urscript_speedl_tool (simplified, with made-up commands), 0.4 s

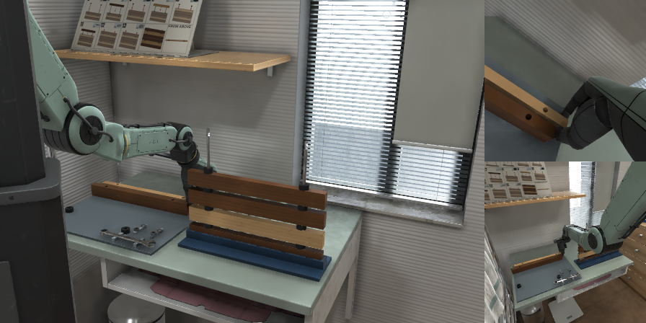R -130 556 1305, 0 100 0, 45 0 89, 7, tips 20 36 149, 21 74 150, 8 52 90, -13 48 80. Base. Camera 1342, 0 31 95, 100 -1 0

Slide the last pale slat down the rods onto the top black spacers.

speedl(in_tool([0.000, 0.000, 0.000, 0.00, 0.00, 0.00]), a=5)
rq_move(255)
set_thumb([0.003, 0.035, -0.012])
set_index([0.003, -0.035, -0.014])
set_middle([0.001, -0.003, -0.009])
set_ring([0.000, 0.000, -0.011])
set_base([0.000, 0.000, 0.000])
